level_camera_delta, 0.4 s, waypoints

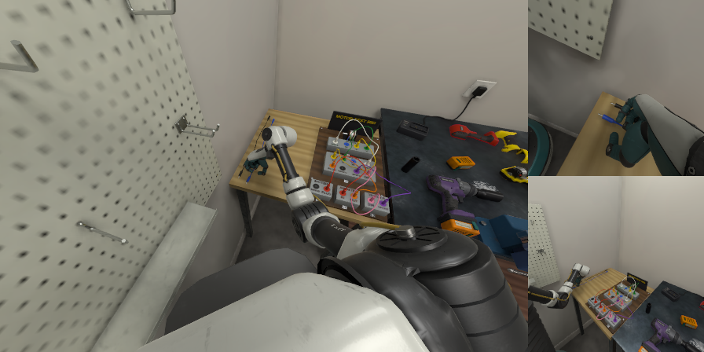R -37 626 470, -5 96 -26, -94 4 35, 9, tips 17 30 107, 18 65 107, 7 43 74, -10 40 66, -21 39 59. Base. Head -22 53. Camera 666, 0 81 59, 100 0 0

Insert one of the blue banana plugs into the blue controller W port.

R468531500487493509501t500500500i500500500m500500500r500500500l500500500 B500500500
